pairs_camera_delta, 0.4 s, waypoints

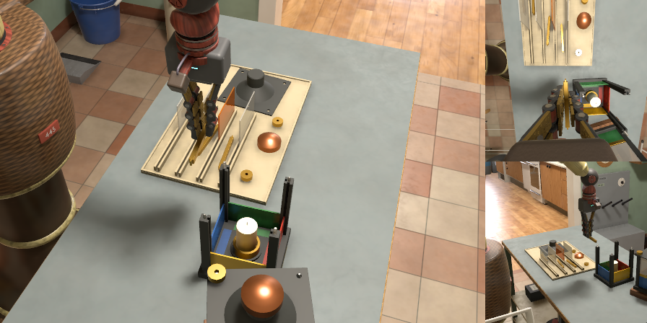R -68 -64 934, 0 65 76, 97 20 -17, 8. Base. Camera 881, 2 -69 -72

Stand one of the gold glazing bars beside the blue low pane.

position x=+9 y=+51 z=-36 rotation rx=+0.6 ry=+0.2 rz=-0.4 grip=-8 | base forward=+1 left=+0 turn_left=+0.0
